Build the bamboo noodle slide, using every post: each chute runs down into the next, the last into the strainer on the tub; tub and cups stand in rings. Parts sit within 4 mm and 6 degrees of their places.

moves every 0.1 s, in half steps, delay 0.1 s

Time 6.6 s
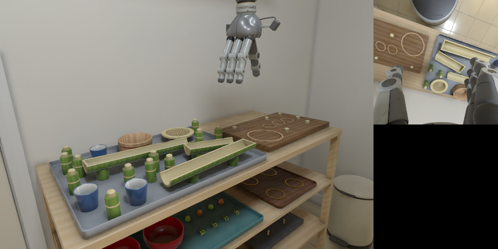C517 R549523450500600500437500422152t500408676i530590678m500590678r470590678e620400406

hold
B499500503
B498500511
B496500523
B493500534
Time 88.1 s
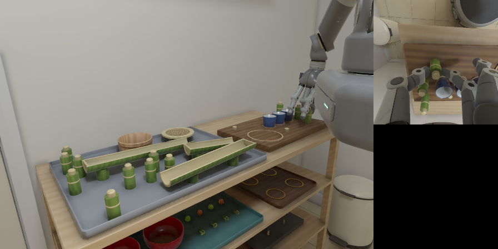C517 R633571509492600503419496441024t500475676i530595676m500522677r470594676e627444428

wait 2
Rt500509497i500499500m500488496
Rt500503499i500499500m500496499
Rt500499500i500501500m500501500
Rt500498500i500501500m500502500
Rt500497500m500503500
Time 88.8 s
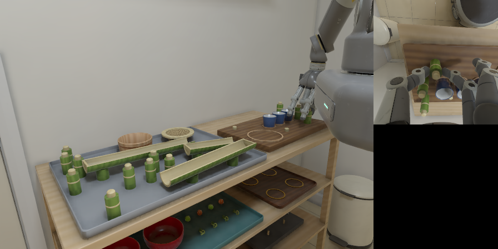C517 R633572509492600503419496441027t500473676i530596676m500524678r470594676e627444429

Rt500496500m500504500
Rt500494500i500514492m500505500r500514493
Ri500517491m500504500r500517491
Ri500516490m500503500r500517490
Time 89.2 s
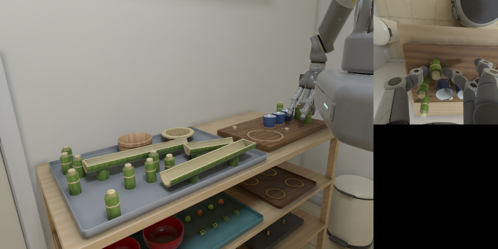C517 R633572509492600503419496441037t500468676i530607670m500529678r470605671e627444429

Ri500514490r500516489
Ri500510492r500513490
Ri500509492r500509493
Ri500505495r500505496
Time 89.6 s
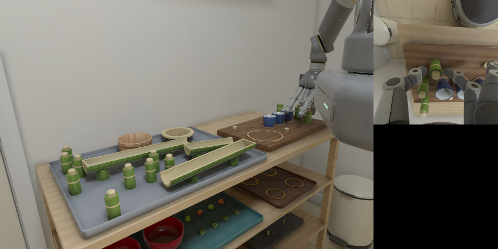C517 R633572509492600503419496441040t500467676i530621660m500531678r470622659e627444429

hold
hold
R500470500i500501499
R497440497t500498500m500502500
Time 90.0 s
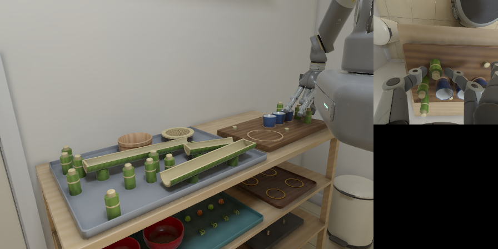C517 R633571509492600503419496441040t500467676i530624657m500531678r470625657e627444429

R484420485
R467420471t500499500
R445440455
R426470439500500503500
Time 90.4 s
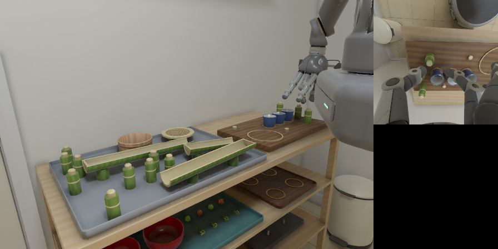C517 R626554503493600504419496441043t500465676i530624657m500532678r470624657e622428420

R420490432
R421498431
R419500430500500503500
R417500432
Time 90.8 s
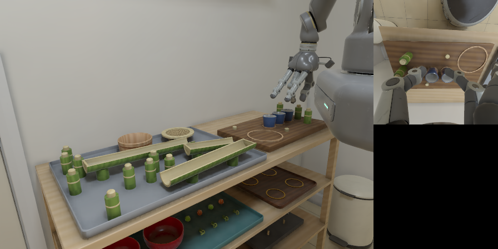C517 R608553488491599505419496441044t500465676i530624657m500533678r470624657e615417411

R420500432
R420500432501498502500
R420500432
R419498430500500503500
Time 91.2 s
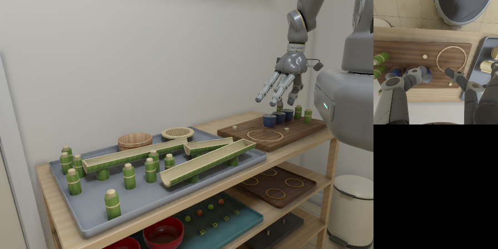C517 R591553473491599506420496440044t500465676i530624657m500533678r470624657e606409404

R419500430
R421500431501500502500
R420500432
R420500432
